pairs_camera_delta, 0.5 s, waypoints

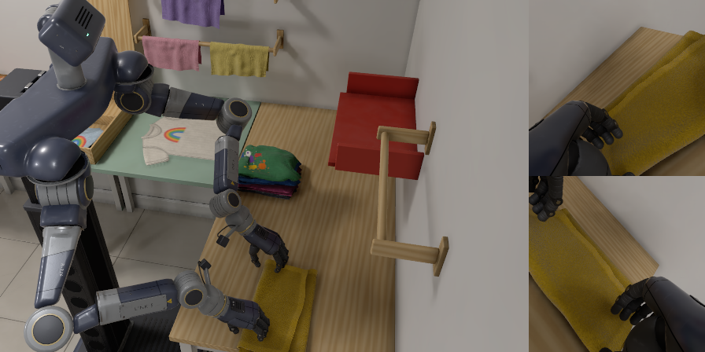R -45 396 1278, 7 76 64, 99 -11 2, 43, tips 15 18 124, 21 76 125, 4 76 125, -13 77 122, -27 79 109. L 10 262 1437, 7 78 63, -95 -15 28, 44, tips 15 -17 124, 21 -76 125, 4 -76 125, -13 -77 121, -28 -79 109. Base. Camera 1982, 0 -77 -64

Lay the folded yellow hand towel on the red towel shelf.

R: position x=-6 y=+2 z=+2 rotation rx=+0.0 ry=-0.2 rz=+0.2 grip=+1 thumb thumb_x=+0 thumb_y=+0 thumb_z=+0 index index_x=+0 index_y=+0 index_z=+0 middle middle_x=+0 middle_y=+0 middle_z=+0 ring ring_x=+0 ring_y=+0 ring_z=+0 little little_x=+0 little_y=+0 little_z=+0 | L: position x=-5 y=+3 z=+3 rotation rx=+0.1 ry=-0.1 rz=+0.1 grip=-1 thumb thumb_x=+0 thumb_y=+0 thumb_z=+0 index index_x=+1 index_y=+0 index_z=+0 middle middle_x=+0 middle_y=+0 middle_z=+0 ring ring_x=+0 ring_y=+0 ring_z=+0 little little_x=+0 little_y=+0 little_z=+0 | base forward=+0 left=+0 turn_left=+0.0
